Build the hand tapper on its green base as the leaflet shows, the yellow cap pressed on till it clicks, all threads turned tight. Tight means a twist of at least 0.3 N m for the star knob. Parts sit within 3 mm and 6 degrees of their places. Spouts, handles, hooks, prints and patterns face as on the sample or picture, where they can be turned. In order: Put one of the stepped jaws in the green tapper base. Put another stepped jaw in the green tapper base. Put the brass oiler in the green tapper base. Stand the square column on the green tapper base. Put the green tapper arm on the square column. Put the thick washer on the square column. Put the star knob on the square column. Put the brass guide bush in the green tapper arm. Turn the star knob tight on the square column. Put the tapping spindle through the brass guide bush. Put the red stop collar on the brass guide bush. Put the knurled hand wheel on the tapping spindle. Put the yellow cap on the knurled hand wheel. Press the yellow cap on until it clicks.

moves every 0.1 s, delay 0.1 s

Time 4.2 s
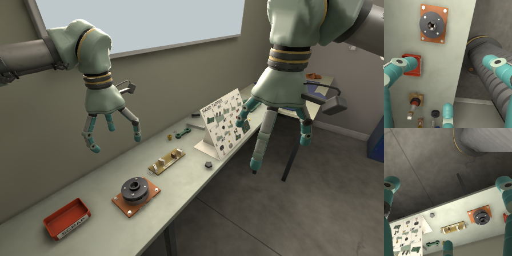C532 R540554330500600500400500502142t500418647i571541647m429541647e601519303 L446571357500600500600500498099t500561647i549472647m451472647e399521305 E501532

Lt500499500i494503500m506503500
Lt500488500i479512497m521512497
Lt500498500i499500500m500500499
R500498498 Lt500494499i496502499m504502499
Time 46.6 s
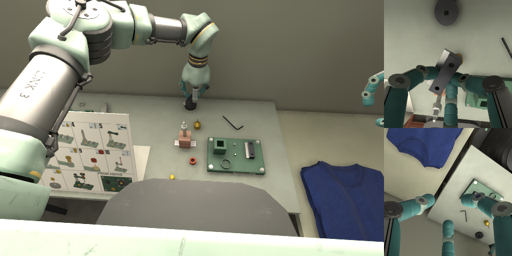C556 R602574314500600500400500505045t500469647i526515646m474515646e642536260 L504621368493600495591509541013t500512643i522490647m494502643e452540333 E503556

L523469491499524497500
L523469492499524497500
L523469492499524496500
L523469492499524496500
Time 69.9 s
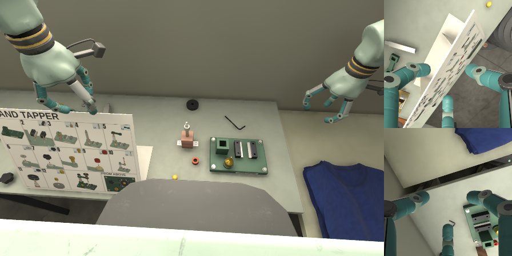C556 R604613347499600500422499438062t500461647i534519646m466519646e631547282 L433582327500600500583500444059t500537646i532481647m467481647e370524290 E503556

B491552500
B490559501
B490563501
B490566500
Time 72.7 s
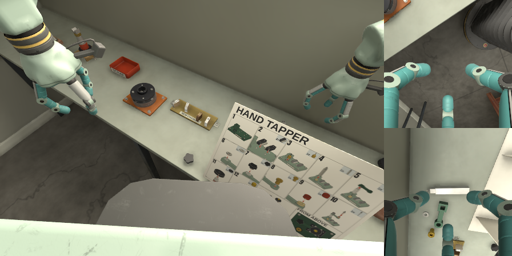C556 R606611346500600500422500438062t500461647i534519646m466519646e637547281 L435583327501600500583499444059t500537646i532482647m467481647e375524290 E503556

hold
hold
hold
hold
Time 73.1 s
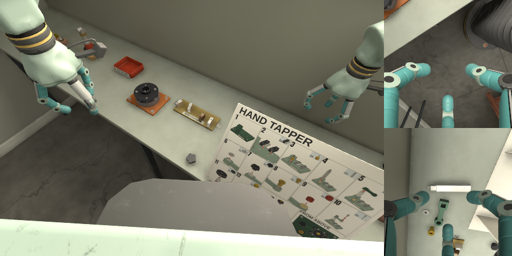C556 R605612347499600500422500438062t500461647i534519646m466519646e633548282 L434582327500600500583500444059t500537646i532482647m467481647e372524291 E503556

hold
hold
hold
hold
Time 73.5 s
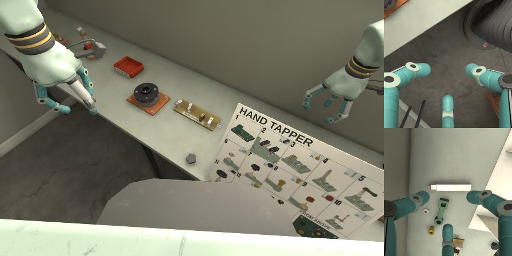C556 R605612347500600500422500438062t500461647i534519646m466519646e635548282 L434582327501600500583499444059t500537646i532482647m467481647e374524291 E503556

hold
E497500
E479499
E449497
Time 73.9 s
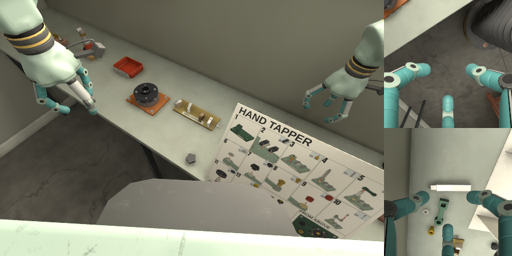C556 R603612349500600500423500436062t500461647i534519646m466519646e634548284 L432582326500600500584500446059t500537646i532482647m467481647e372524289 E502556

E413496
E385495
E371494
E375494
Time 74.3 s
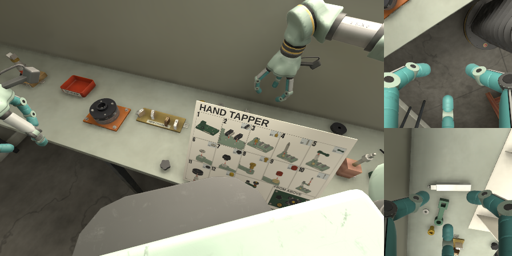C555 R552612379500600500454500411062t500461647i534519646m466519646e605548332 L403583292501600500598500483059t500537646i532482647m467481647e362524234 E479555

E397495
E433497
hold
hold
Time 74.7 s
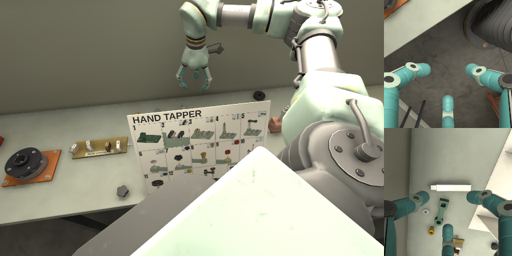C554 R499612388500600500487500401062t500461647i534519646m466519646e565548362 L389583254500600500598500518059t500537646i532482647m467481647e371525186 E459554

hold
hold
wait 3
Re496494501 Le500499502
Re494486501
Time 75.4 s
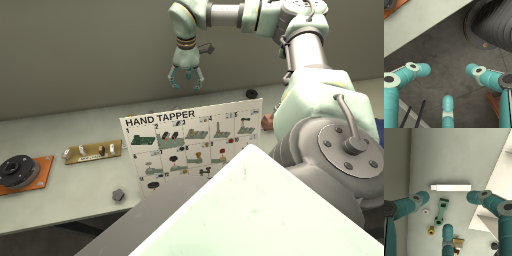C554 R496612388500600500489500401062t500461647i534519646m466519646e563548363 L389583253500600500598500519059t500537646i532482647m467481647e372525184 E458554

Re493481501
Re494478500
Re493479500
Re491478500
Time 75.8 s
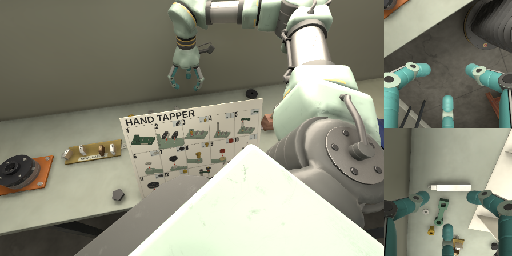C554 R496612388500600500489500401062t500461647i534519646m466519646e562541362 L389583253500600500598500519059t500537646i532482647m467481647e372524184 E458554

Re491476499
Re489476499
Re489475498
Re487476498
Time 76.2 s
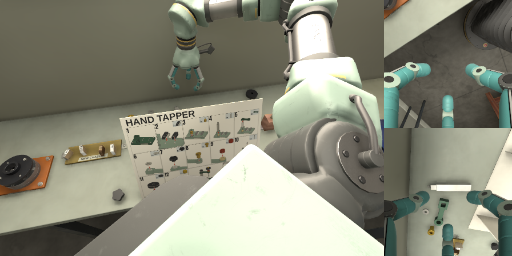C554 R496613388500600500489500401062t500461647i534519646m466519646e560533362 L389583253500600500598500519059t500537646i532482647m467481647e372524184 E458554

Re486477498
hold
hold
hold
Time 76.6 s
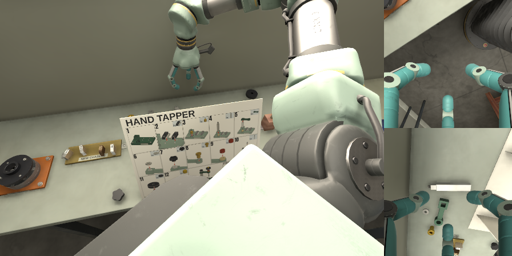C554 R496612388500600500489500401062t500461647i534519646m466519646e557527361 L389583253500600500598500519059t500537646i532482647m467481647e372524184 E458554

hold
R498510500
R495522501e491519506
R490540503e485536510
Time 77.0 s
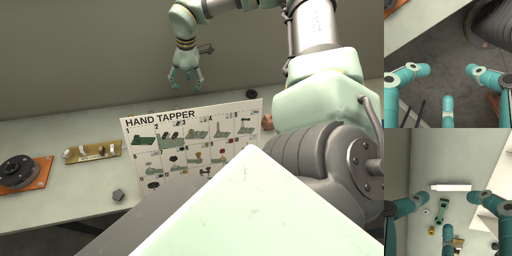C554 R496615388500600500489500401062t500461647i534519646m466519646e556529362 L389583253500600500598500519059t500537646i532482647m467481647e372524184 E458554

R487552505e483549511
R486562506
R486563506
R488557505
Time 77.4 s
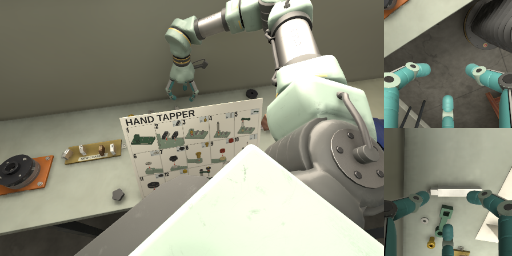C554 R491634390500600500489500401062t500461647i534519646m466519646e550544365 L389582253500600500598500519059t500537646i532482647m467481647e372524184 E458554

R490547503
R494534501501499500500
R497522500
R499511500
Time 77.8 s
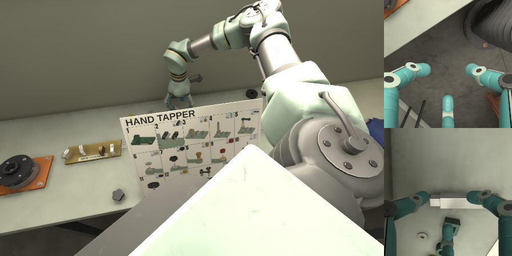C554 R488648391500600500489500401062t500461647i534519646m466519646e544552366 L389582253500600500598500519059t500537646i532482647m467481647e372524184 E458554

hold
hold
hold
R501511498500501501500
R501522497
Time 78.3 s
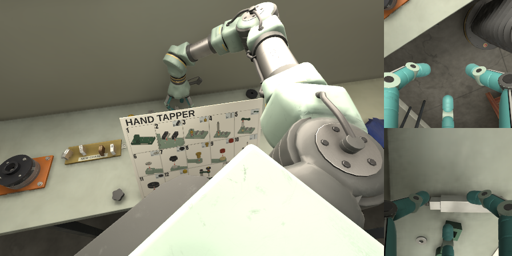C554 R488649392500600500489500401062t500461647i534519646m466519646e543554366 L389582253500600500598500519059t500537646i532482647m467481647e372524184 E458554

R502528496
R501522498500501500500
R501513498
R501505499
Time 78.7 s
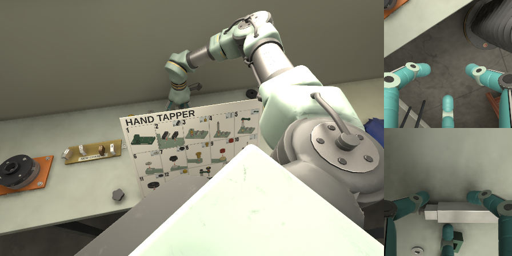C554 R488658391500600500488500401062t500461647i534519646m466519646e541559365 L389582253500600500598500519059t500537646i532482647m467481647e372524184 E458554

hold
Rt500504500i497498500m503498500
Rt500505500i496498500m504498500
Rt500505500
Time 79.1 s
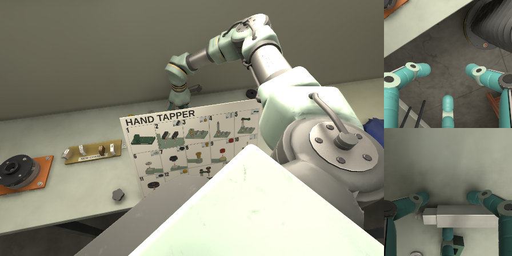C554 R488659391500600500488500401060t500463647i533519646m467519646e541559365 L389582253500600500598500519059t500537646i532482647m467481647e372524184 E458554

Rt500505500i496498500m504498500
Rt500505500i496498500m504498500
Rt500505500m504498500
Rt500505500i496498501m504498501
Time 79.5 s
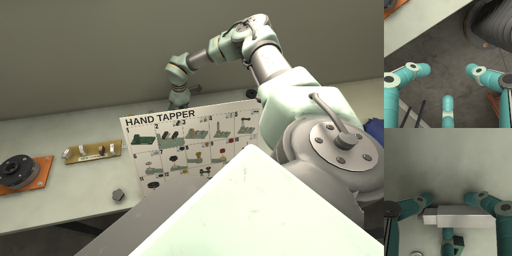C554 R488659391500600500488500401050t500468647i529517646m471516646e541559365 L389582253500600500598500519059t500537646i532482647m467481647e372524184 E458554

Rt500505500m504498501
Rt500506500i496498500m504498500
Rt500505500i495498500m505497500
Rt500505500i495497500m505497500
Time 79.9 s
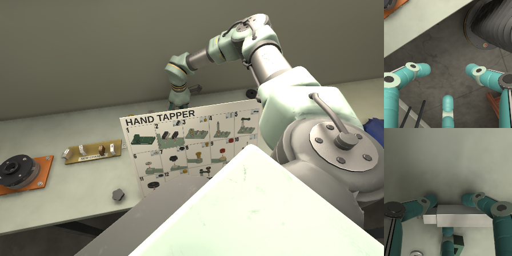C554 R488658391500600500488500401040t500474647i526515647m475514647e541559366 L389582253500600500598500519059t500537646i532482647m467481647e372524184 E458554

Rt500505500i495497500m502499500
Rt500505500i495497500m500500499
Rt500505500i495497500
Rt500500499i495497500
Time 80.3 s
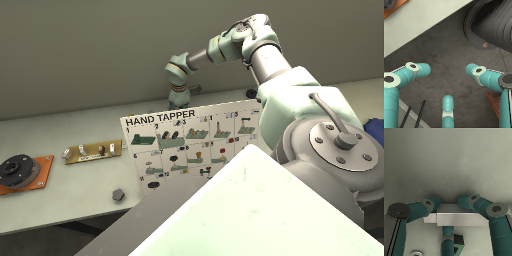C554 R488658391499600500488500401031t500480647i520512647m476514647e541559365 L389583253500600500598499519059t500537646i532482647m467481647e372524184 E458554

Ri495497500
Ri495497500
Ri495497500
Rt500502499i496498498m504498499
Rt500510496i487493492m514492494
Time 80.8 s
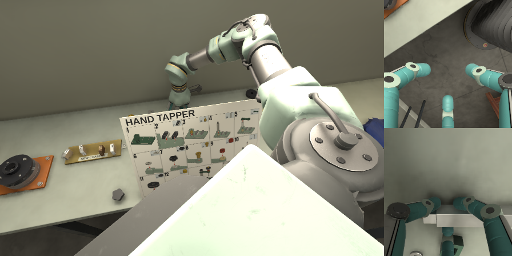C554 R488658391500600500488500401028t500480646i515508647m475514646e541559366 L389582253500600500598500519059t500537646i532482647m467481647e372524184 E458554

Rt500517492i479489486m522487489
Rt500517492i478489486m524486488
Rt500514493i482493489
Ri486498493
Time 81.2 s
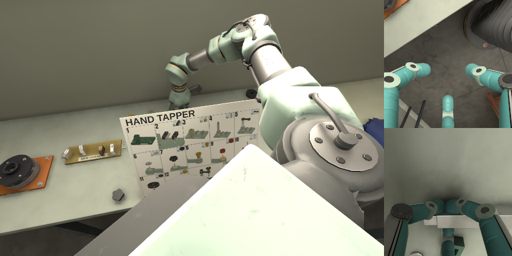C554 R488659391499600500488500401016t500487643i507498641m477514646e541559365 L389582253500600500598500519059t500537646i532482647m467481647e372524184 E458554

Ri488500494
Rm523485488
Ri487501494
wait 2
R501492498
R501485496
R503474493i487502494m524484486
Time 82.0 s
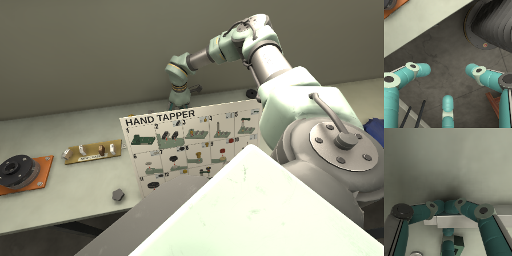C554 R489658390500600500488500401016t500487643i507498641m476514646e542558365 L389582253500600500598500519059t500537646i532482647m467481647e372524184 E458554

R505465490
R508459484
R510459479
R512462474t500509495i486503493
